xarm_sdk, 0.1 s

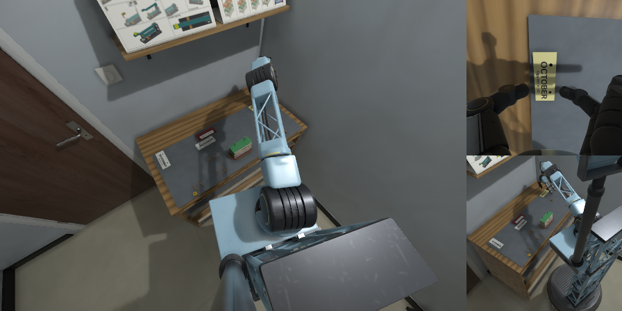R 930 -299 883, 0 0 -100, -95 -31 0, 54, tips 0 -40 163, 30 124 158, 0 38 165, -30 121 160. Base. Camera 4 184 1736, 48 -14 -86, -28 -96 0
arm.set_servo_cartesian([930.0, -298.6, 883.5, 180.0, 0.0, -71.7])
arm.set_gripper_position(303)
arm.move_thumb(0.0, -39.6, 162.9)
arm.move_index(30.3, 123.5, 158.1)
arm.move_middle(0.0, 38.0, 164.6)
arm.move_ring(-30.3, 121.3, 160.1)
base.move(0.0, 0.0, 0.0)

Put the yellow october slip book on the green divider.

arm.set_servo_cartesian([927.8, -295.9, 867.3, 180.0, 0.0, -70.7])
arm.set_gripper_position(302)
arm.move_thumb(0.0, -39.7, 162.8)
arm.move_index(30.3, 125.7, 156.6)
arm.move_middle(0.0, 37.2, 163.9)
arm.move_ring(-30.3, 125.5, 155.9)
base.move(0.1, 0.0, 0.0)
